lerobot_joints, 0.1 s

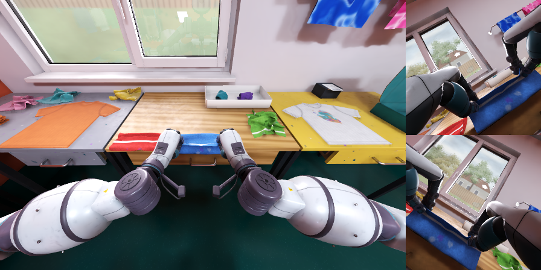R joints 77 51 -68 142 -24 -73 78, 655 -74 829, 73 13 -67, 67 11 74, 0, tips 22 47 154, 30 65 156, 6 63 154. L joints 71 53 -61 142 -23 -69 74, 655 97 828, 73 -12 -68, -67 12 -74, 0, tips 21 -46 154, 30 -62 155, 5 -59 154. Torso joints 265. Base. Head 0 42. Camera 266 0 1220, 74 0 -67, 0 -100 0
{"right_j1.pos": 77.0, "right_j2.pos": 51.2, "right_j3.pos": -67.9, "right_j4.pos": 141.5, "right_j5.pos": -24.3, "right_j6.pos": -72.9, "right_j7.pos": 77.6, "right_grip.pos": 0, "right_thumb_x.pos": 21.7, "right_thumb_y.pos": 46.8, "right_thumb_z.pos": 154.2, "right_index_x.pos": 29.9, "right_index_y.pos": 64.9, "right_index_z.pos": 155.6, "right_middle_x.pos": 5.8, "right_middle_y.pos": 63.3, "right_middle_z.pos": 154.2, "left_j1.pos": 71.0, "left_j2.pos": 53.0, "left_j3.pos": -60.9, "left_j4.pos": 142.0, "left_j5.pos": -23.3, "left_j6.pos": -69.1, "left_j7.pos": 74.5, "left_grip.pos": 0, "left_thumb_x.pos": 21.3, "left_thumb_y.pos": -45.5, "left_thumb_z.pos": 153.8, "left_index_x.pos": 29.6, "left_index_y.pos": -61.9, "left_index_z.pos": 154.7, "left_middle_x.pos": 5.4, "left_middle_y.pos": -59.2, "left_middle_z.pos": 154.2, "t1.pos": 264.6, "forward.pos": 0.0, "left.pos": 0.0, "turn_left.pos": 0.0, "pan.pos": 0.1, "tilt.pos": 41.9}

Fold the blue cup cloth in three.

{"right_j1.pos": 82.3, "right_j2.pos": 50.1, "right_j3.pos": -65.5, "right_j4.pos": 140.4, "right_j5.pos": -8.9, "right_j6.pos": -75.6, "right_j7.pos": 72.9, "right_grip.pos": 0, "right_thumb_x.pos": 22.5, "right_thumb_y.pos": 59.7, "right_thumb_z.pos": 150.2, "right_index_x.pos": 29.1, "right_index_y.pos": 53.8, "right_index_z.pos": 151.6, "right_middle_x.pos": 5.5, "right_middle_y.pos": 60.6, "right_middle_z.pos": 153.0, "left_j1.pos": 77.1, "left_j2.pos": 52.1, "left_j3.pos": -59.5, "left_j4.pos": 141.0, "left_j5.pos": -7.7, "left_j6.pos": -72.7, "left_j7.pos": 69.4, "left_grip.pos": 0, "left_thumb_x.pos": 22.6, "left_thumb_y.pos": -57.4, "left_thumb_z.pos": 150.4, "left_index_x.pos": 29.1, "left_index_y.pos": -53.9, "left_index_z.pos": 152.0, "left_middle_x.pos": 5.7, "left_middle_y.pos": -57.3, "left_middle_z.pos": 153.2, "t1.pos": 265.2, "forward.pos": 0.0, "left.pos": 0.1, "turn_left.pos": 0.0, "pan.pos": 0.0, "tilt.pos": 42.0}
